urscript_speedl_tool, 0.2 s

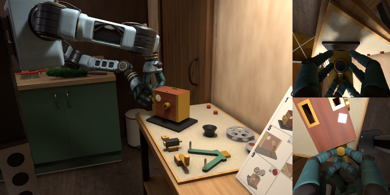R 24 313 1084, 7 99 -15, -91 0 -41, 15, tips 18 -16 131, 19 15 131, -19 5 128, -19 -5 128. L 1 371 1102, 54 64 -55, 71 0 70, 36, tips 19 26 131, 19 -26 131, -19 -26 131, -19 27 131. Base. Camera 456, -1 31 95, 100 5 0

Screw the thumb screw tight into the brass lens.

speedl(in_tool([0.002, 0.031, 0.000, 0.27, 0.01, -1.62]), a=5) # right
rq_move(254) # right
set_thumb([0.003, -0.026, 0.011]) # right
set_index([0.000, 0.040, 0.020]) # right
set_middle([0.000, 0.036, 0.021]) # right
set_ring([0.000, -0.041, 0.020]) # right
speedl(in_tool([0.000, 0.000, 0.000, 0.00, 0.00, 0.00]), a=5) # left
rq_move(172) # left
set_thumb([0.000, 0.000, 0.000]) # left
set_index([0.000, 0.000, 0.000]) # left
set_middle([0.000, 0.000, 0.000]) # left
set_ring([0.000, 0.000, 0.000]) # left
set_base([0.000, 0.000, 0.00])
